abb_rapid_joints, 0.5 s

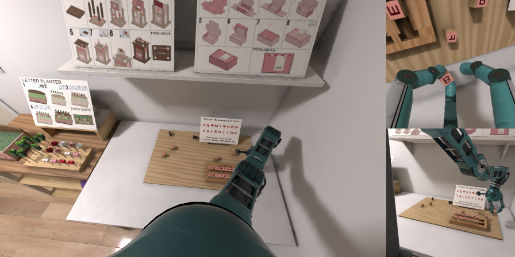R joints 34 46 43 3 -111 8, 528 -296 98, 24 -20 -95, 72 -63 31, 25, tips 0 -18 153, 22 13 152, -17 10 153. Torso joints 734. Base. Camera 107 6 844, 64 6 -76, 9 -100 0
MoveAbsJ [33.5,46.4,42.9,3.2,-111.0,8.0], vmax, fine, tool0;
g_MoveTo 24.9;
Set_thumb [0.0,-17.7,152.6];
Set_index [21.8,12.6,152.4];
Set_middle [-16.7,9.6,152.9];
Set_torso [733.6];
Set_base [0.0,0.0,0.0];

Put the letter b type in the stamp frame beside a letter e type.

MoveAbsJ [30.9,46.4,43.6,-18.7,-110.8,-47.9], vmax, fine, tool0;
g_MoveTo 10.3;
Set_thumb [0.0,-11.8,150.1];
Set_index [21.9,12.5,152.4];
Set_middle [-10.2,5.9,150.2];
